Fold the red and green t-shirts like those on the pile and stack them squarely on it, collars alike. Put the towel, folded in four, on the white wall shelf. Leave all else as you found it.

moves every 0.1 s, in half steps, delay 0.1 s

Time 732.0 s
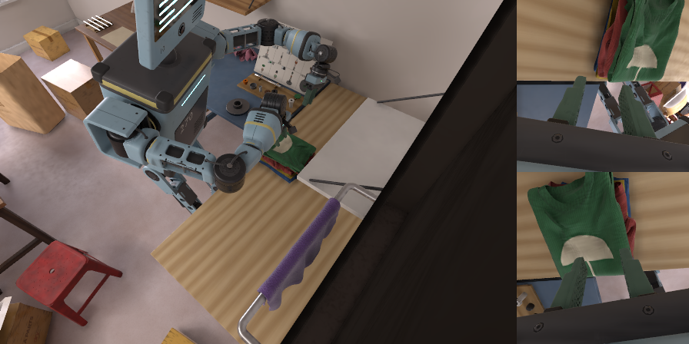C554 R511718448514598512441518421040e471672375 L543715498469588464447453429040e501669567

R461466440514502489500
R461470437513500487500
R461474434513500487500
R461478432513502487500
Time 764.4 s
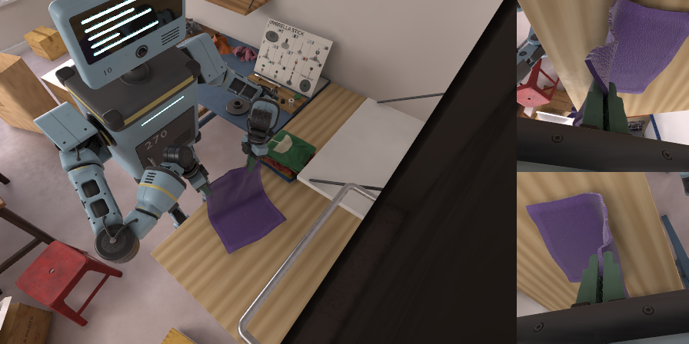C554 R442727393527596497446518582004e397681324 L480727417476591466554483418003e497712505

hold
hold
hold
hold
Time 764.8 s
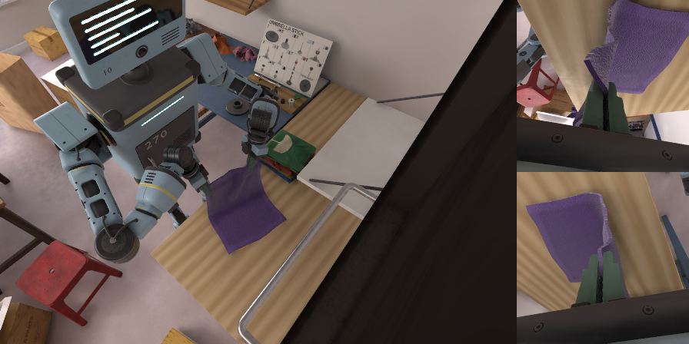C554 R442727393527596497446518582004e397681324 L480727417476591465554483418003e497712505

hold
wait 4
R506506486507500504500 L509506486506502503500
R513512473511500506500 L517512472508502506500
R516516465513502507500 L519516465511502509500e515492458
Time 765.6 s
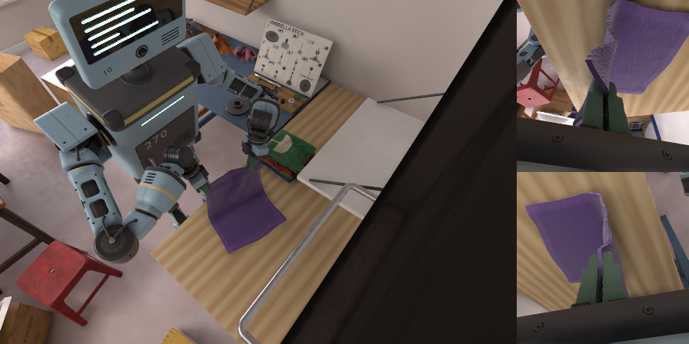C554 R442727393527596497446517582004e396681323 L480727417476591466554483417003e498712503

R516516468513502507500 L519516468513500507500e520482463
R516518470513502507500 L519516471511500506500e517484463
R514518472511500509500 L519518473511502506500
R513520473511500509500 L516520473511502506500
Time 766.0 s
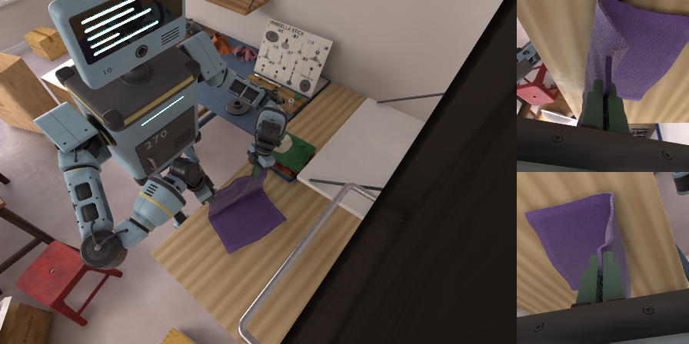C554 R447731385521598507446505584004e388682319 L485730409470592475554494416003e501710495

R513520473511502506500 L517520472511500506500
R513524473511502506500 L516522473510500507500e507490468
R513524476511500506500 L517524475510500507500e513482470
R513524476508500506500 L519524476508500506500e509486469
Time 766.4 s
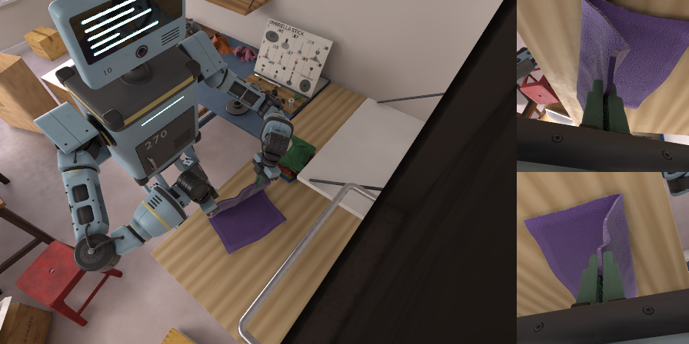C554 R450736379515598515447495585004e384683318 L488735403465592483553504415003e502709486

R513526476508502506500 L516526476510500504500
R512528478511502506500 L513528476511502506500
R512530478511500506500 L514530478511502506500
R512532478510500507500 L514530478510500507500
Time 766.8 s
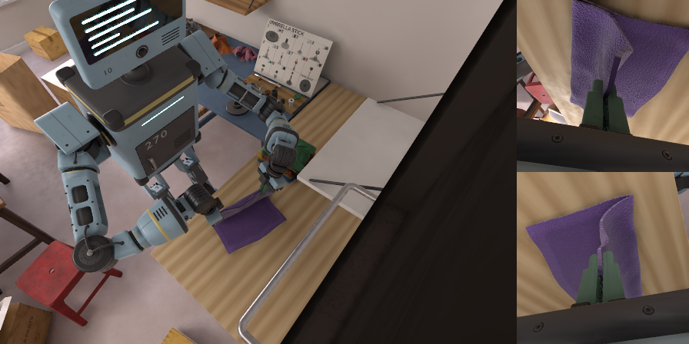C554 R452741374511597522448487584004e382685318 L492741398461591490552513415003e503707479

R510532479510500507500 L514532478508500506500
R512534480511502506500 L514534480510500504500
R510532482510502504500 L512532483510500504500
R506520489 L507520490
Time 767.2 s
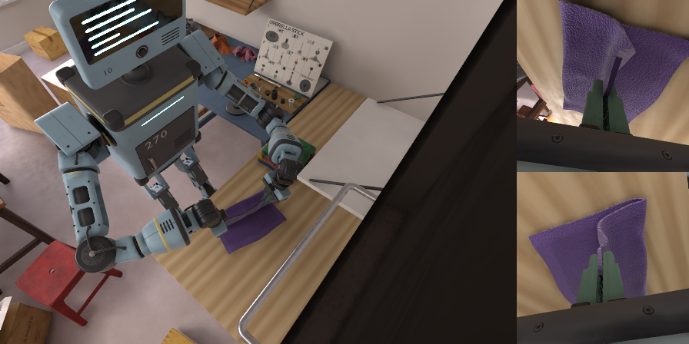C554 R455747370507596529449479583004e382689319 L495747394457590495551520416003e502706470

hold
R500500500500500500500 L500498500500500500500
hold
R500500500 L500500500
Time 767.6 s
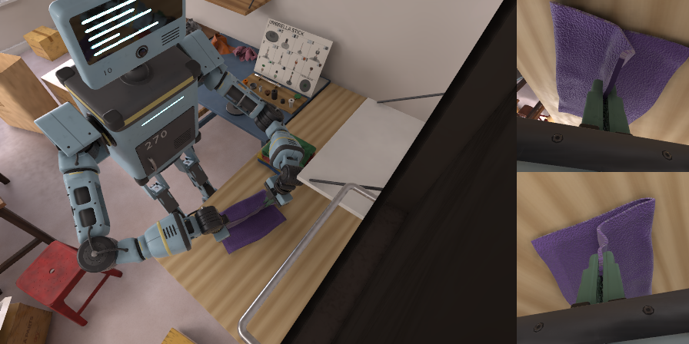C554 R456751368506595532450475583004e382690320 L496750392455590498550524417003e501706467

hold
hold
R500500500 L501502499501500501500
R504508493503500503500 L506508492506500503500
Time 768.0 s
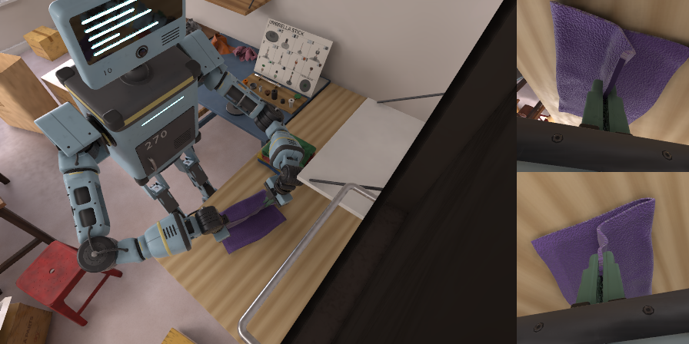C554 R456751368506595532450475583004e382690320 L496750392455589498550524417003e501706467

R509516483507500504500 L509516483507502504500
R512520478508500506500 L512520480508502506500
R512520480507502504500 L513522482508500506500
R512522483507502504500 L513522482508500503500
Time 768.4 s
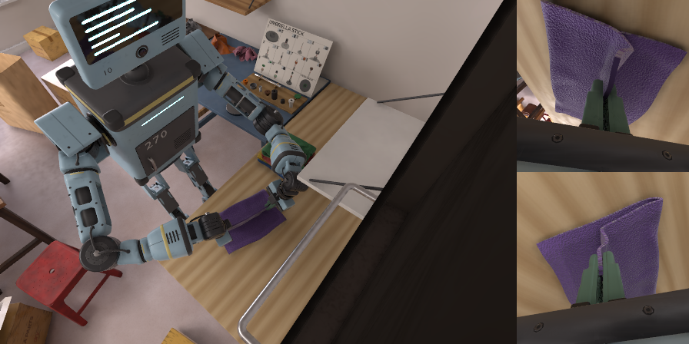C554 R457754365503594535450471582004e383691321 L498753389452588503549529418003e500704461

R510522482507500504500 L512522480508502503500
R507522482507500504500 L512522480507502504500
R509522483507502504500 L510522482508500506500
R506518489507502504500 L509518486507500504500
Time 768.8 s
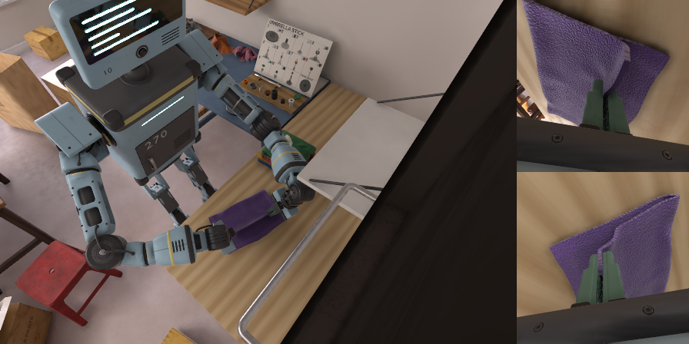C554 R460758361500592540452465580004e386693323 L500758384449586508547535419003e496700450

R504512490506500503500 L507512490504500501500
R504510493504500501500 L506512492504500501500
R503510494503500503500 L504512493504502501500
R503508494 L503506497504502501500e461456437
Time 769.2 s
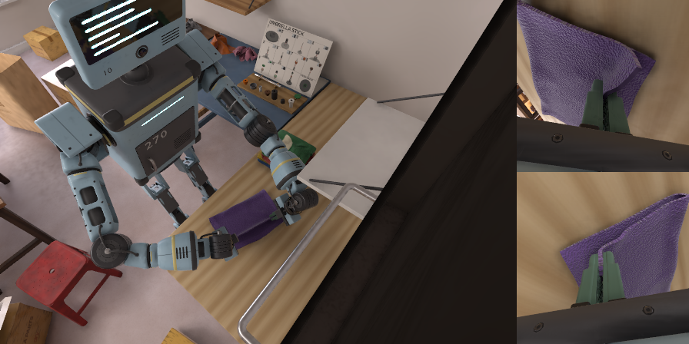C554 R461762359498590544454460579004e387695324 L502762382447584511546540421003e491694438

L501502501503500500500e478474466
hold
hold
hold
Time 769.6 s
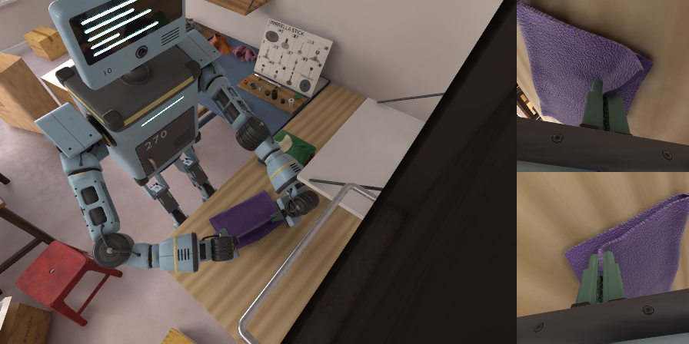C554 R462763358497590545454459579004e388695325 L502762381447584513545541421003e486688430

hold
R500498497497502497507 L503500494497500497510e521522530
R503496494494502494519 L504498493492500494519e538540558
R506494492492500494500 L504496496490500493500e533538560
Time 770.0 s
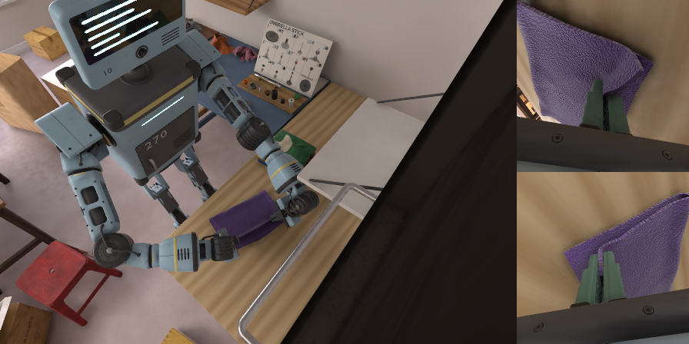C554 R461763358498590544454460579010e388695325 L502762381448584512546540421005e488690432

R507492490490500493512 L506492492487500493515
R506492489487500493500 L506492489487500493500
R507490487483500491506 L507488487485498493506
R507482490480500488500 L507482490479500490500
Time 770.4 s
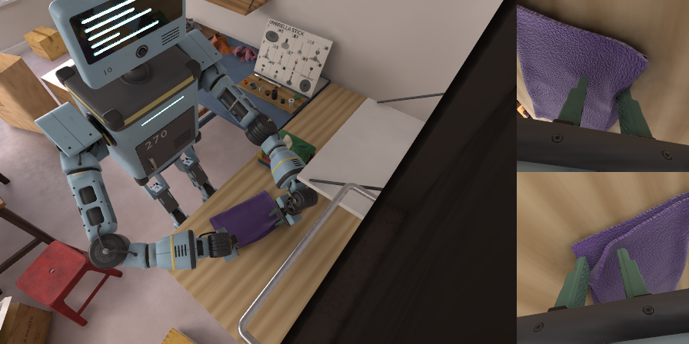C554 R463761356503593537452469582034e387693323 L504761379453588505548531418034e494696443

R503474494476500487500e489474483 L504476496476500487500
R501462499473500484500 L500466500475500486500
R497456506473500484500 L496456504473500484500
R490452515473500484500 L489450514472500486500
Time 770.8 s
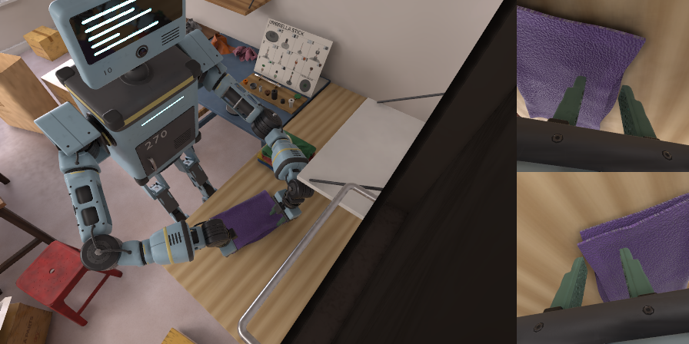C554 R464756354513597520450488586040e384688320 L505756378461592490550512414040e499701456

R483448525472500486500 L483446525472500486500
R476446538475500486500 L473444538475500486500
R471444548479500487500 L467444543479502487500
R470446549485500493500 L466446548485502493500
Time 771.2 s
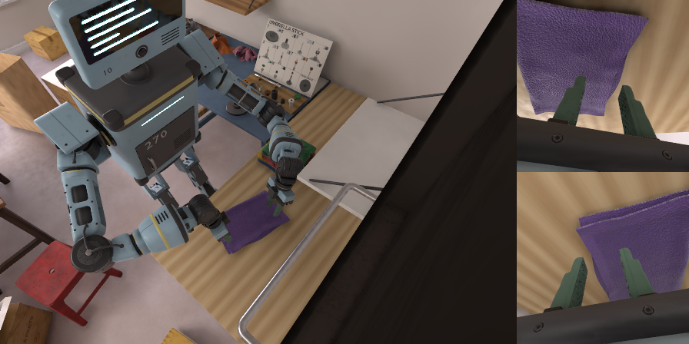C554 R460744360524597501450511586040e382683317 L501744384472592471551488415040e504705475

R471450545490500496500 L468448545490502496500e504502555
R477460537 L476458535496500499500
R483470528 L480470525
R491484514 L490484513
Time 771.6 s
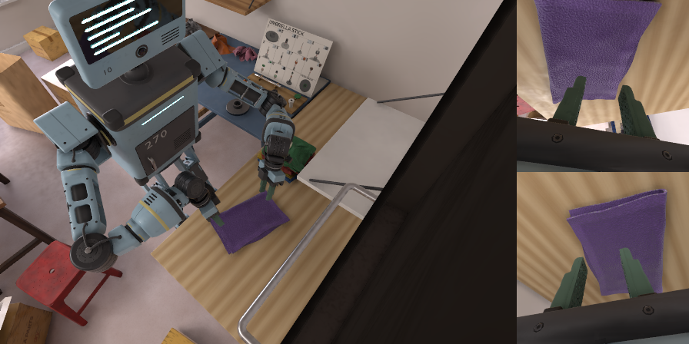C554 R454734369529595493451521585040e384680317 L495733393477590464549479416040e505705487

L497494503
R500500500
hold
R500500497500500500503 L499500499500500500503
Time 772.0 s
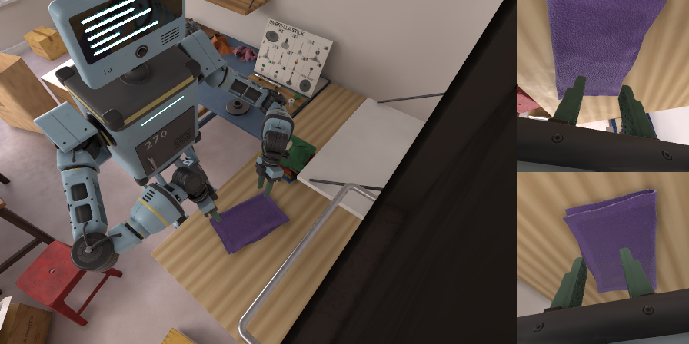C554 R453732371528596494451520585040e385680317 L493731395476590464550479416040e505705489

R503502486503490500500 L490502498503490500500
R503504472506480500500 L480504494504482501500
R503506466507476499500 L475506491506478500500
R503506466509476497500 L473508493506476500500
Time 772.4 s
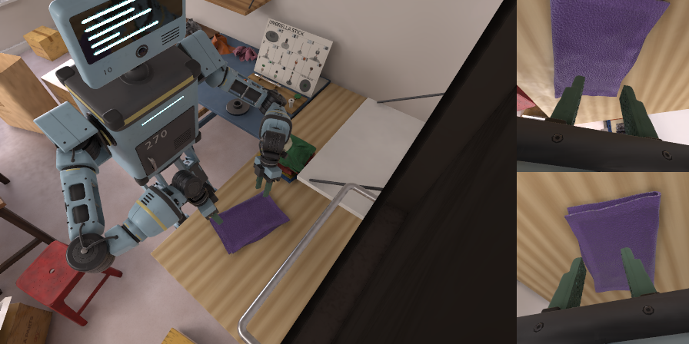C554 R453732368529596497445519581043e382679316 L491732394478591464555481419043e505706488

R503508469509476497500 L473508493506476500500
R503510469507476499500 L472508491506476500500
R502510470507476499500 L470508490506476500500
R500510472507476499500 L469510488506476500500
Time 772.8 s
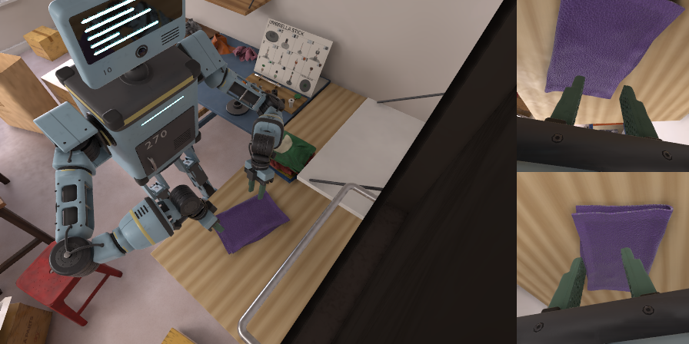C554 R454734361530595508431515571043e373678313 L485733392485592465569484429043e502708485

R499510473507476499500e477492494 L470510487506478500500
R497510475507476499500e482492496 L469512488504478501500
R497512477507476501500 L468512487503476503500
R496514479507476504500 L465514487503476506500
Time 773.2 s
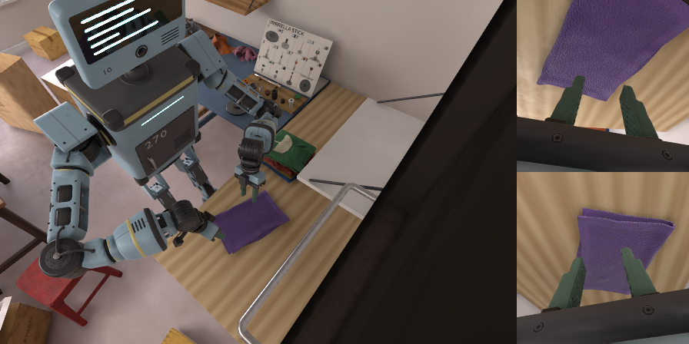C554 R454736355528594519420513558043e368677312 L479736390490594466580487442043e499711480

R496514479506476506500 L465516487501476507500
R496516479506476506500 L463516485499476507500
R496518482506476506500 L461516483499476507500
R496518482504476504500 L461518483499476507500
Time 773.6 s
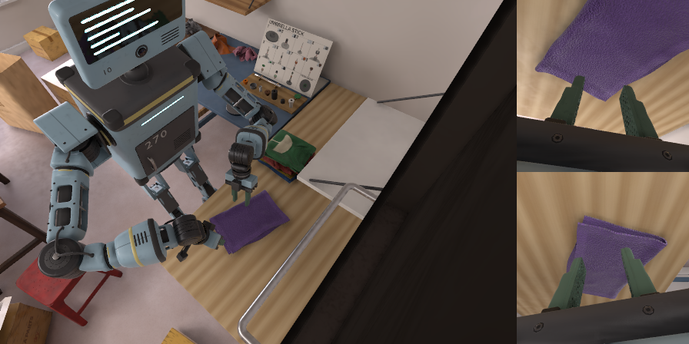C554 R453739350521594527410507543043e368677312 L471739387492593465590492458043e494716476

R495518483504476504500 L459520481500478506500
R493520484506476506500 L459520481500478506500
R493522484506476506500 L458522480499476507500
R495522486504476504500 L459522481499478507500
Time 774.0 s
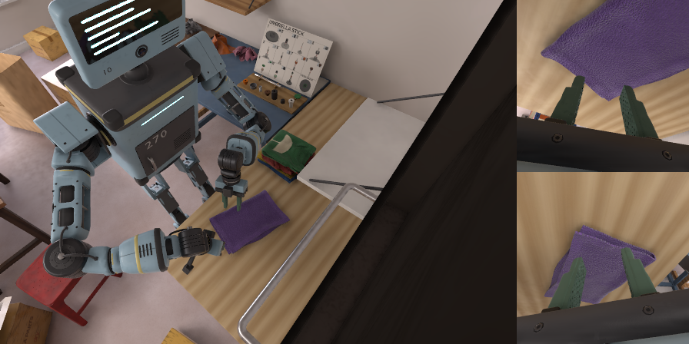C554 R452743347512593534404503526043e371679313 L462743383494593464597497474043e487721471

R496512493503486503500 L475514488501486504500
R497504497501496501500
L500500500500500500500
hold
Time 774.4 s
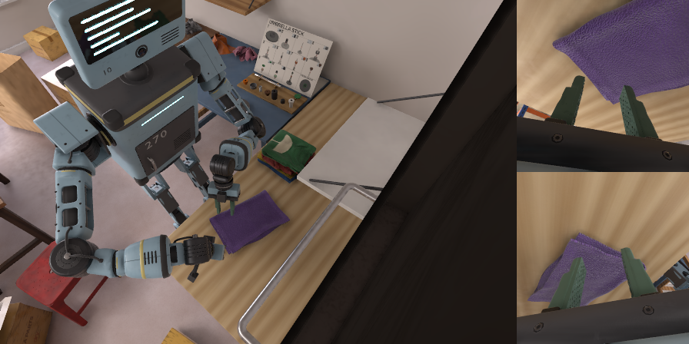C554 R451746345506593537401500516043e373680314 L457746380494593463599500485043e482724469

B500501501
B501504509
B502510525
B504516542
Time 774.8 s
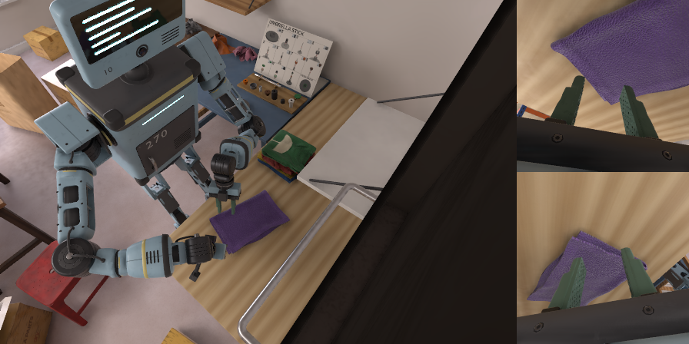C554 R453746346505593537401500514043e374680314 L459746382495593463599500487043e483724470

B505522556
B505526564
B505527566
B505525563
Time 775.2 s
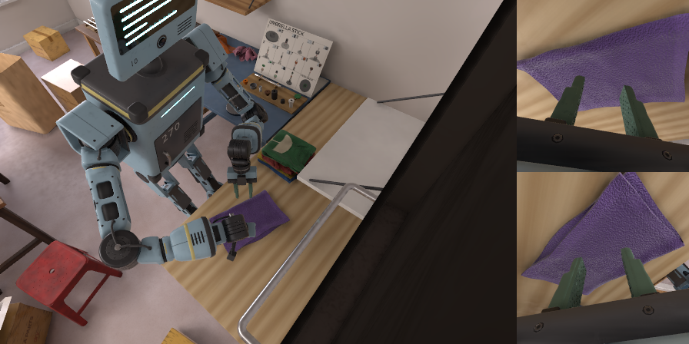C554 R478746365499593538400500497043e402680319 L477746401501593463600500504043e485724490

B504521555
B503516543
B502510526
hold
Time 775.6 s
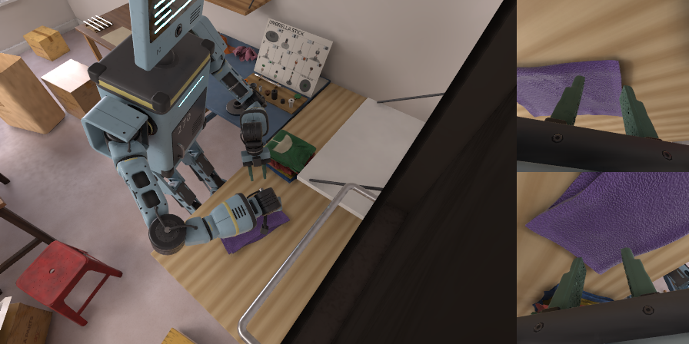C554 R496746386493593537402500482043e430680329 L489746421507593463598500519043e483724511

hold
hold
hold
hold
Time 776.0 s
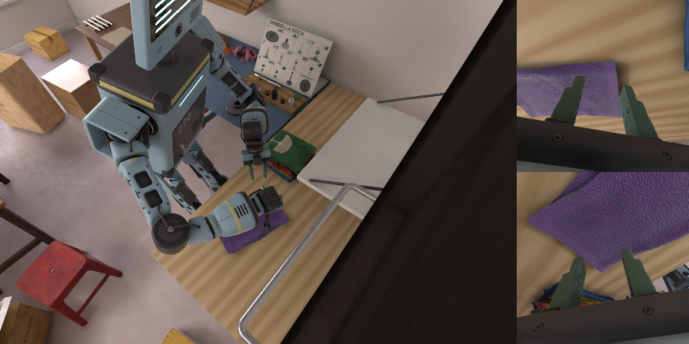C554 R496746386493593537402500481043e433680330 L489746421507593464598500519043e483724513

hold
hold
hold
R511504500500494503503 L504504493499494501503
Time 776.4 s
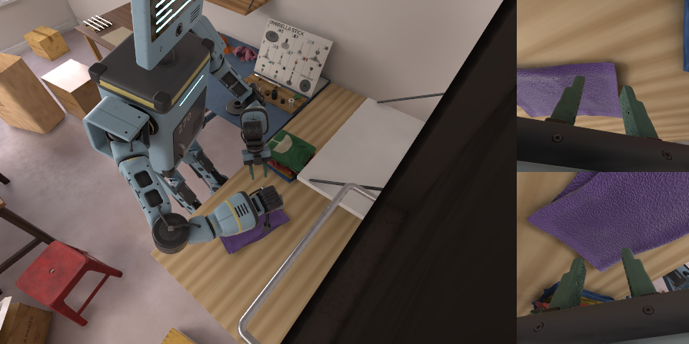C554 R496746386493593537402500481043e433680330 L489746421507593464598500519043e483724513

R525508500500488503500 L509508489497490503500
R531510500500486503500 L511512486499488504500
R528510500499488504500 L511512486499486504500
R525512500500488506500 L509512486497486503500
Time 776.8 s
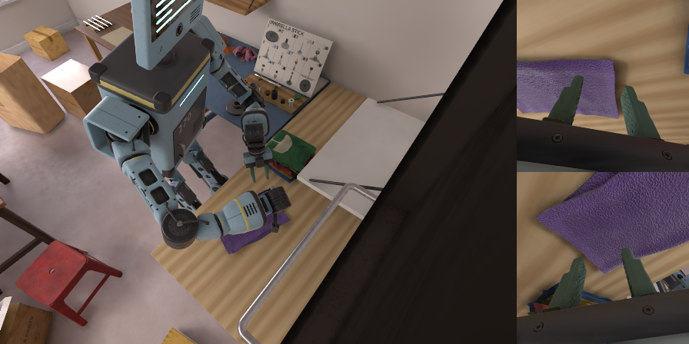C554 R501748386488593536404498473043e438681334 L491748419508593463596503527046e482724512

R524512499500486506500 L507512487497486503500
R521514499499486504500 L507514487497488503500
R521514499499488504500 L507514487497488503500
R518516499499488504500 L507514487499486504500
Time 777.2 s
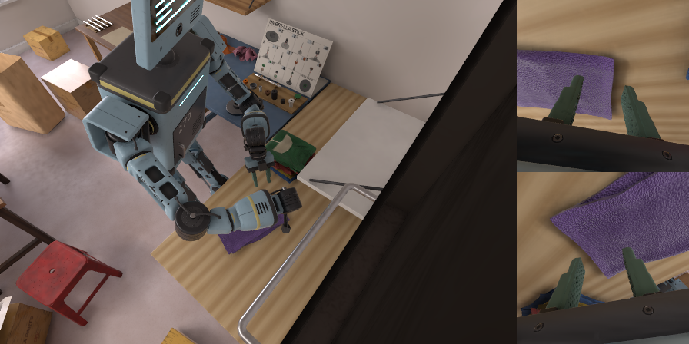C554 R506751386481592534407494464046e445682340 L493751416509592462593506536046e480725510

R518516499500486503500 L507516487499486504500
R516516499499486504500 L506516489496488504500
R514516500497488506500 L504516490496488504500
R513516502497488506500 L504518490497488506500
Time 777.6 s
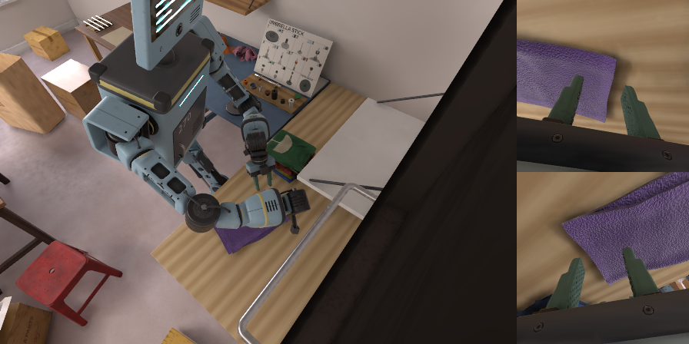C554 R510754386474592531411490455046e451683348 L494754413510592461589510545046e478727508

R511520500497488506500 L503520489497488506500
R510522499497488506500 L503520489497488506500
R507520499497490506500 L502520490497488506500e497502497
R504512499497494503500 L501512493
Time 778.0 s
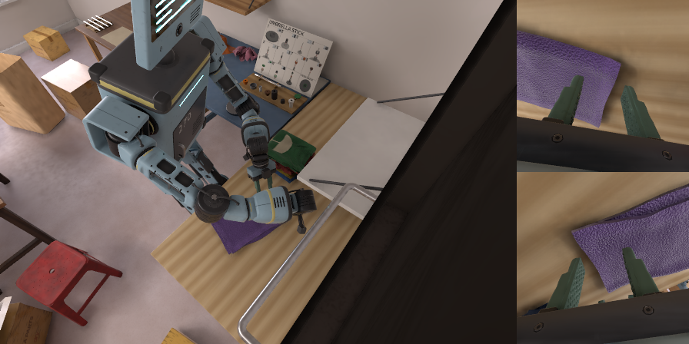C554 R512758386469591527416486448046e457685356 L495758411509591460584514552046e476728507

hold
hold
hold
hold
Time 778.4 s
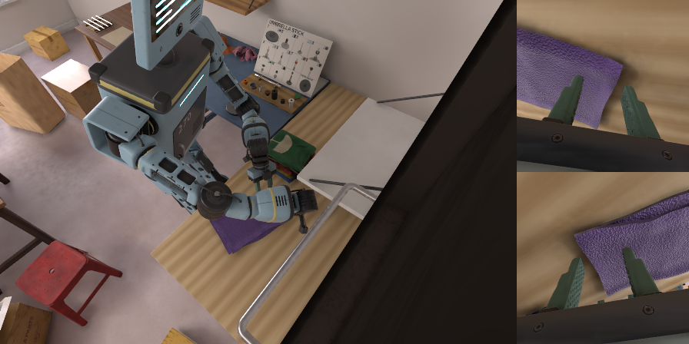C554 R513759385467591525417485446046e459685359 L495759410509591460583515554046e476728506

Le524486510
Le549470516
L503498500499500499500e558460516
Le555456513
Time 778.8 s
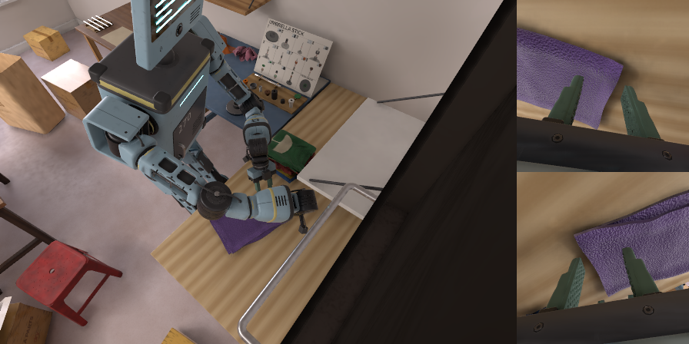C554 R513759385467591525417485446046e459685359 L495759410510591460583515554046e481725508

Le554454509
Le552452505
Le549450502
L501498499e545448498
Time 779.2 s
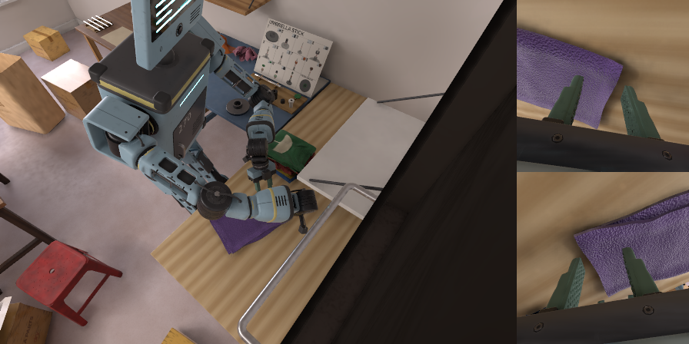C554 R513760385467591525417484446046e459686359 L495759410510591460583515554046e493715510

Le528464498
hold
hold
L501500501
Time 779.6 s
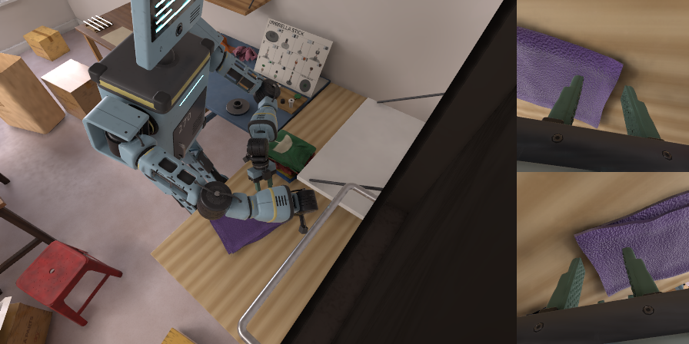C554 R513759385467591525417485446046e459685359 L495759410510591460583515554046e499707509

hold
L500500500
R500504500 L500504500
R500508500 L500508500
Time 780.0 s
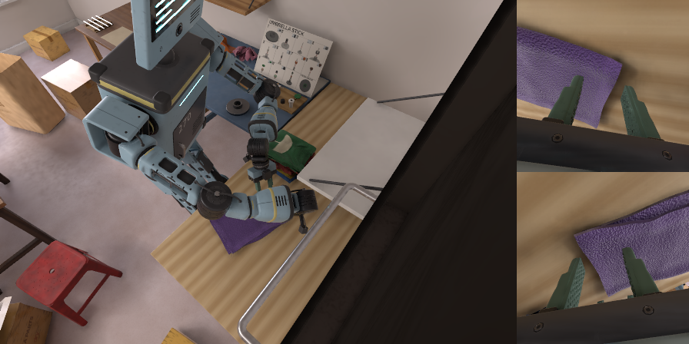C554 R513759385467591525417485446046e459685359 L495759410510591460583515554046e499708510

R500512500 L500512500
R501512501 L499512499
R501512501 L500510500
R500512500 L500510500
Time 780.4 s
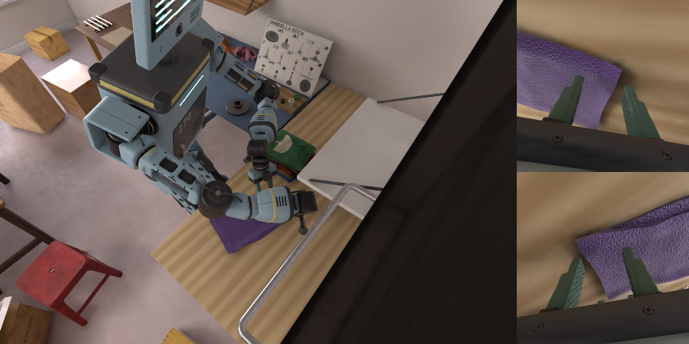C554 R513762386467591525417485446046e459686360 L495762410510591460583515554046e498708510

R499512501 L500510500
R499512501 L500510500
R500510500 L500510500
R500510500 L500512500
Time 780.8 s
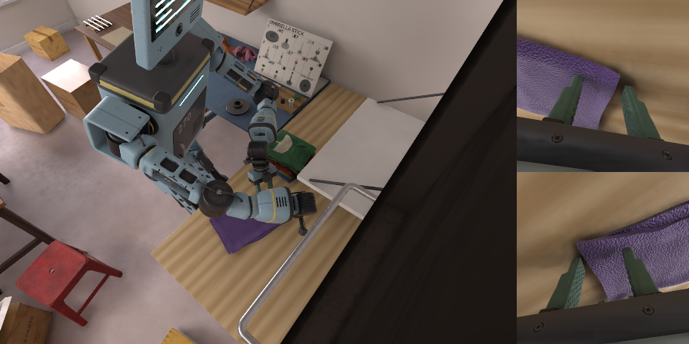C554 R513764386467591525417485446046e459688362 L495764410510591460583515554046e498709510

R500512500 L500510500
R500498500 L500500500
hold
R501498499
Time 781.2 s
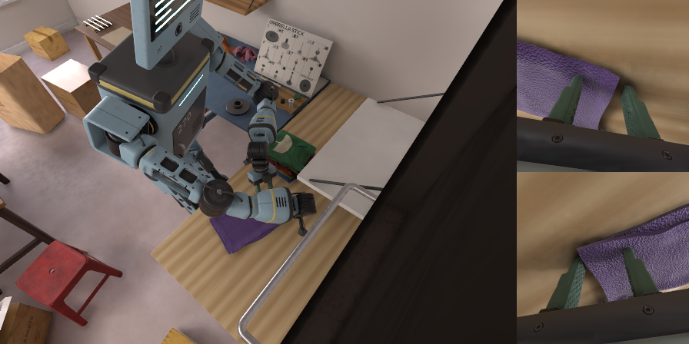C554 R513765386467591525417485446046e459688362 L495765410510591460583515554046e497710510

hold
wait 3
R500502500 L500502500
R499504501 L500504497
R497506503
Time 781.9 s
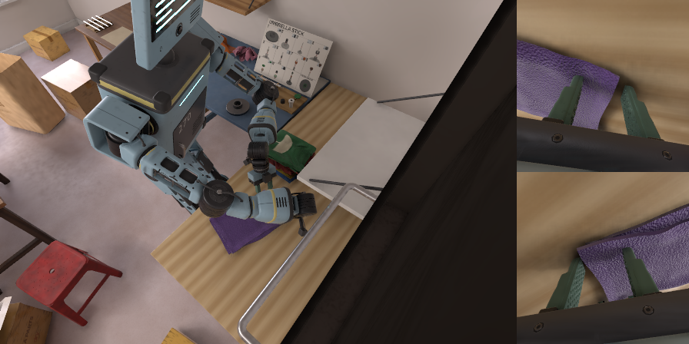C554 R513765386467591525417485446046e459688362 L495765410510591460583515554046e497710510

R499506501
R497508500
L500506497499500501500
L500504497
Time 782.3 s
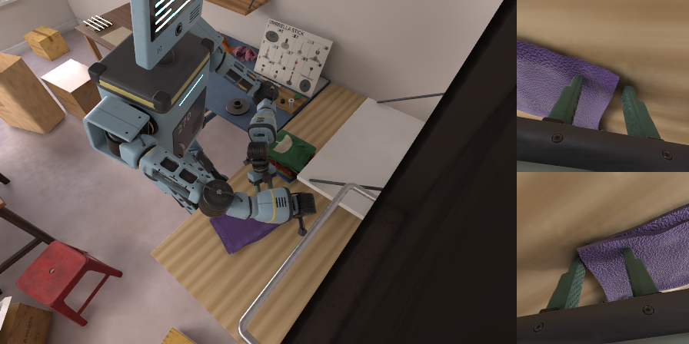C554 R513765386467591525417485446046e459688362 L495765410510591460583515554046e497710509

R497506500
hold
hold
hold
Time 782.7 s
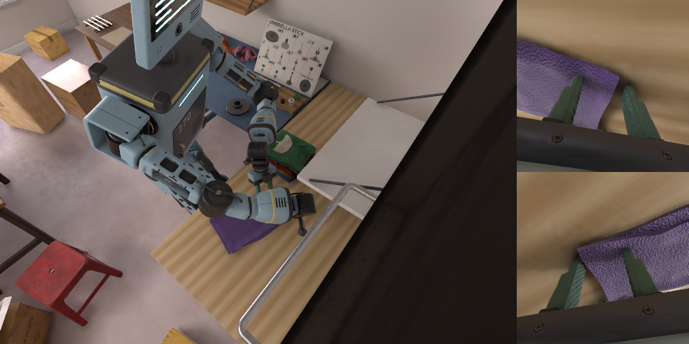C554 R513765386468591525417485446046e459688362 L495765410510591460583515554046e497710509

hold
R499504499
R497504500500498503496 L499504499499500501496
R496506499 L497504497
R494506497499500501492 L496504496500500500492
R493506496499500501493 L494504494
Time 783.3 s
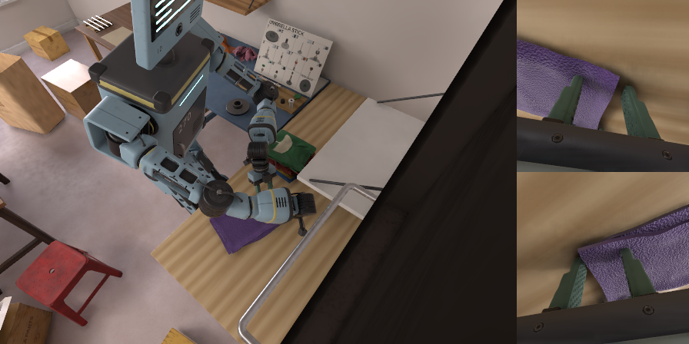C554 R512766386467591525417485446039e459688362 L495765410510591460582515555046e497710510

R493506496499500501493 L493504496499502501488
R493504496 L493504496
R493504496500500500497 L496504496501500501493
R493506496 L496504496501500501500
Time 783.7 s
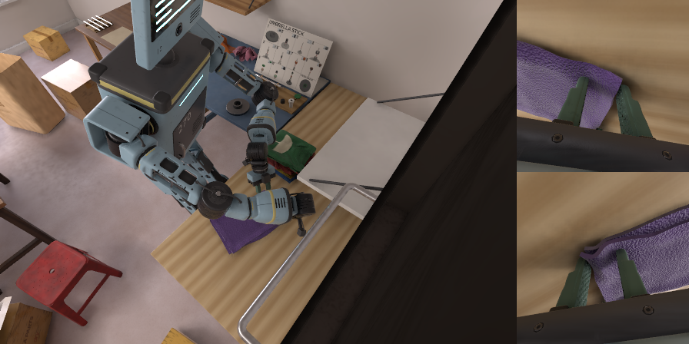C554 R511766385467591525417485446029e458688361 L494765410510591459583515554028e497710509

R493504496500500503495 L497502497499500501497
R493504496499500504500 L496504499
R494504497497500503497 L496504499499500504496
R494506497496500504500 L494504497499500504500
